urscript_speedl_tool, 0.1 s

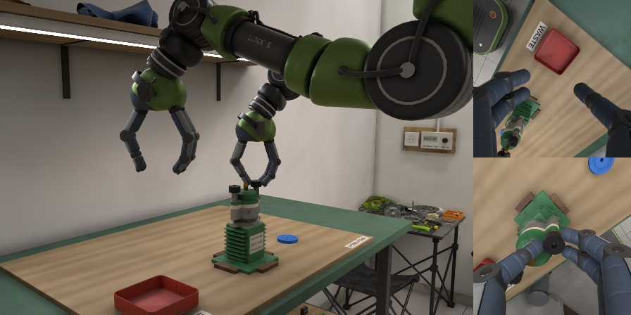R 44 167 944, 0 100 0, 97 0 22, 20, tips 0 -19 145, 12 19 147, -12 18 147. L -125 95 686, 0 100 0, -98 0 18, 50, tips 0 34 146, 12 -33 147, -12 -33 147. Base. Camera 366, 0 12 99, 100 0 0

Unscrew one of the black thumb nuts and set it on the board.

speedl(in_tool([0.000, 0.000, 0.000, 0.01, 0.01, -1.44]), a=5) # right
rq_move(250) # right
set_thumb([0.000, 0.109, -0.044]) # right
set_index([0.000, -0.060, -0.029]) # right
set_middle([0.000, -0.061, -0.028]) # right
speedl(in_tool([0.000, 0.000, 0.000, 0.00, 0.00, 0.00]), a=5) # left
rq_move(154) # left
set_thumb([0.000, 0.000, 0.000]) # left
set_index([0.000, 0.000, 0.000]) # left
set_middle([0.000, 0.000, 0.000]) # left
set_base([0.000, 0.000, 0.00])
